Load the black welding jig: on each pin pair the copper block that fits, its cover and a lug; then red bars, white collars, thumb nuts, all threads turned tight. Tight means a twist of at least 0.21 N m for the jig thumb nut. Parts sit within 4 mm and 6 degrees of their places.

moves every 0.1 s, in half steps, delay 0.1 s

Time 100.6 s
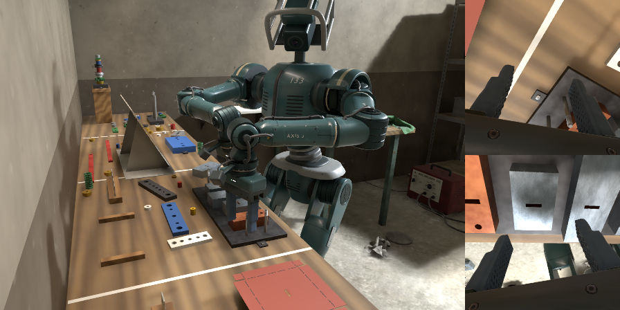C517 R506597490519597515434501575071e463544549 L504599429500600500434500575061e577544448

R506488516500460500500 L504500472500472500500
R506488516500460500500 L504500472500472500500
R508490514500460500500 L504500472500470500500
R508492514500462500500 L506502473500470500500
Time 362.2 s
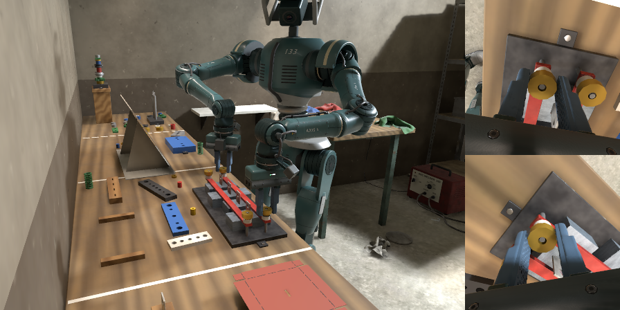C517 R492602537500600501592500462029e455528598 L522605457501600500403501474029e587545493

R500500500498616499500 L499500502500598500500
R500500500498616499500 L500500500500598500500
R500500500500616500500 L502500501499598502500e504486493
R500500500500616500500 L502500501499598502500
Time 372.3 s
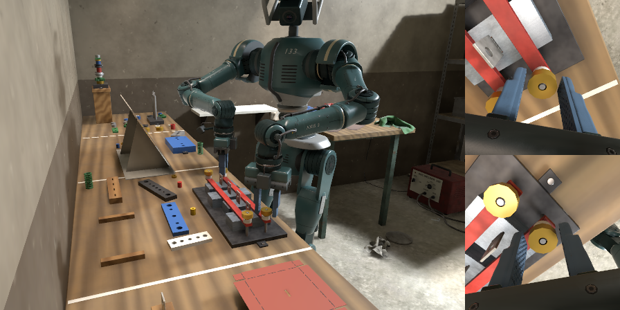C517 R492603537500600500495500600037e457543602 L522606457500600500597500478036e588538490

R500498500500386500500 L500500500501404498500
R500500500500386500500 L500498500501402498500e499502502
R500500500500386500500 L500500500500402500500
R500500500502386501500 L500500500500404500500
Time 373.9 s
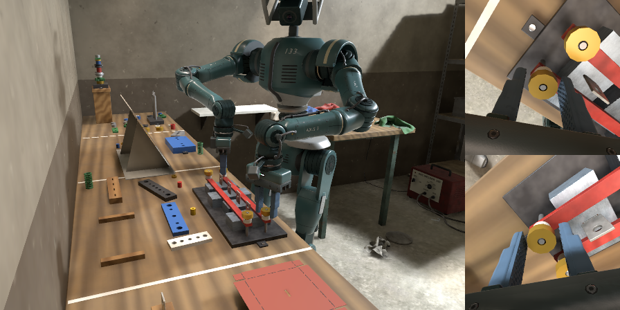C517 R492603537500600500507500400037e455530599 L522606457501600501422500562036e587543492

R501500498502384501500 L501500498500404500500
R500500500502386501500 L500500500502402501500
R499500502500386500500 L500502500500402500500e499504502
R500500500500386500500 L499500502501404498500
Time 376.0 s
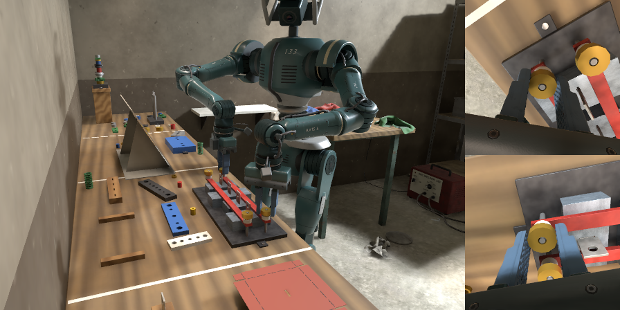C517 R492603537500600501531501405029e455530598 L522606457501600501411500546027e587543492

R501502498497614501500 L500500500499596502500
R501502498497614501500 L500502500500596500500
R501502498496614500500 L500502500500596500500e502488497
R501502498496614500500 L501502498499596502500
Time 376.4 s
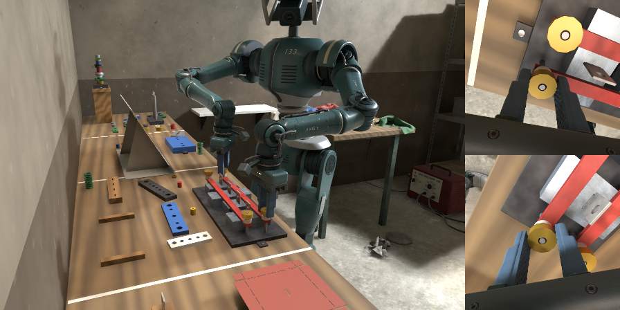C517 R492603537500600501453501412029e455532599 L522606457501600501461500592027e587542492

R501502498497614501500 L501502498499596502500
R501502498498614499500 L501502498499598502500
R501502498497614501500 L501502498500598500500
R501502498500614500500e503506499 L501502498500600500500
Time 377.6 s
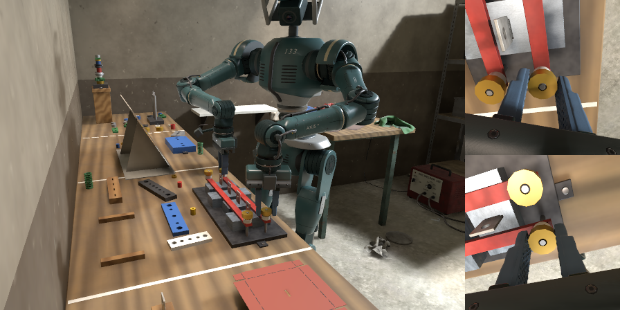C517 R492603537500600500488500599027e456542602 L522606457500600501599500483029e588538490

R503502499498618499500 L500500500499598502500
R500502500500612500500 L500500500499592502500
R499502502500572500500 L500500500499560502500
R500500500500530500500
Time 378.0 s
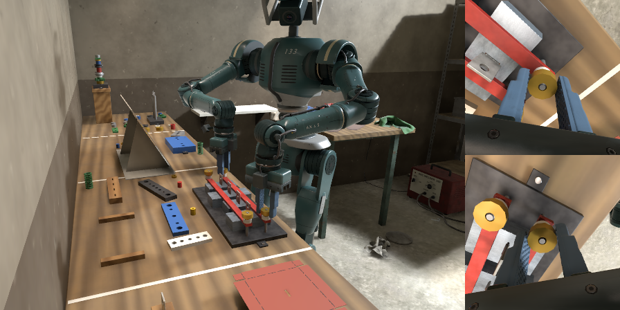C517 R492603537500600500555499584029e458546603 L522606457501600500572500431030e588537490

L500500500502506501500
hold
hold
R500500500500500500511 L500500500500500500510
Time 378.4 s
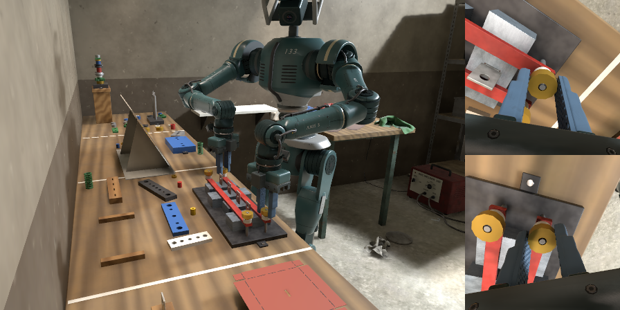C517 R492603537500600500566499575027e458546603 L522606457500600501564500423029e588537490

L500500500500500500509
hold
hold
R500498500 L500498500
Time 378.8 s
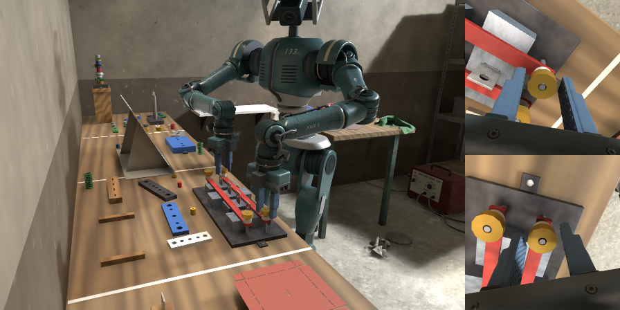C517 R492603537500600501566499575038e458546603 L522606457500600501564500423038e588537490

R500480500 L500480500
R500458500 L501456498e507476493
R499438502500498500500 L502434497500496500500
R497426508500494500500 L505424492500492500500
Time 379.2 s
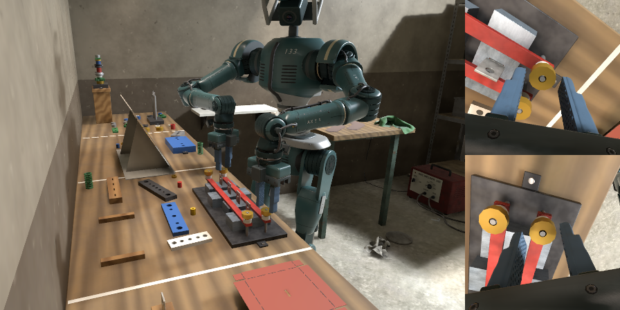C517 R492596537500600500565499576038e457543603 L522598457500600501565500424038e589534489

R492420516500486500500 L506418483500486500500
R489422524500480500500 L510420473500476500500
R487436532500474500500 L512436467500470500500
R486454536500470500500 L514458464500468500500
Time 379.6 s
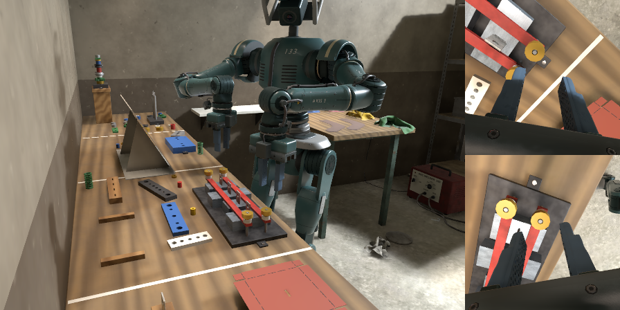C517 R490580542500600500555500584038e452536605 L524582452500600501576500435038e590528488

R485476538501470498500 L512478463500470500500
R487492532501474498500 L512494467500472500500
R492500521502484501500 L507500481500482500500
hold
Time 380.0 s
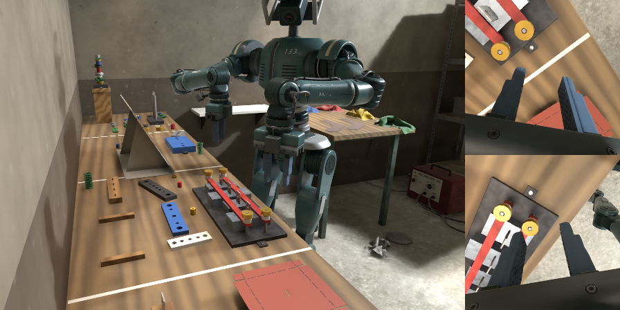C517 R487577548501600500539500592038e448534610 L526579446500600501586501449038e589526488

L501500498
hold
hold
hold
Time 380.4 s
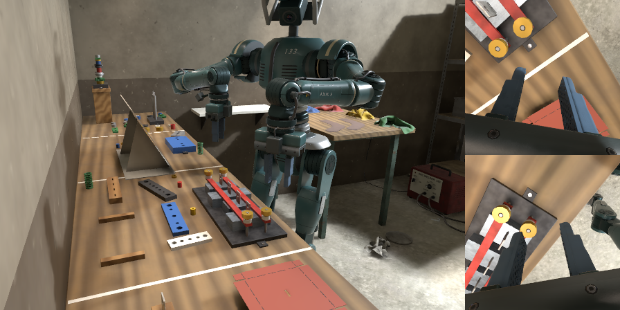C517 R487577548500600500538500592038e448534610 L526579445500600501587501450038e589526488

hold
hold
hold
hold
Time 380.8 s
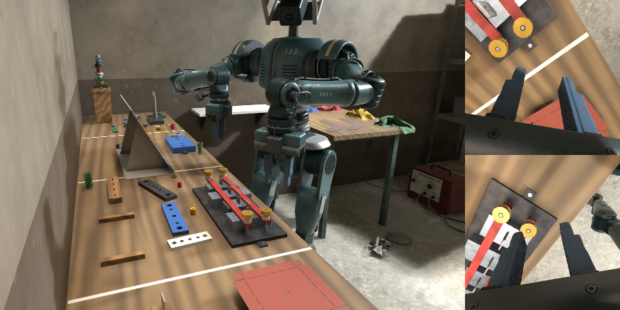C517 R487577548500600500539500592038e448534610 L526579445500600500587501450038e589526488

hold
hold
hold
hold
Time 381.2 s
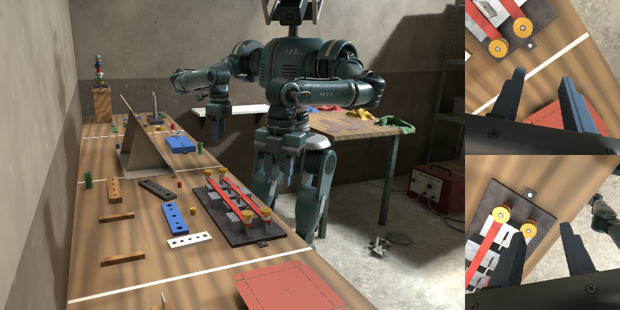C517 R487577548500600500539500592038e448534610 L526579445500600500587501450038e589526488

done
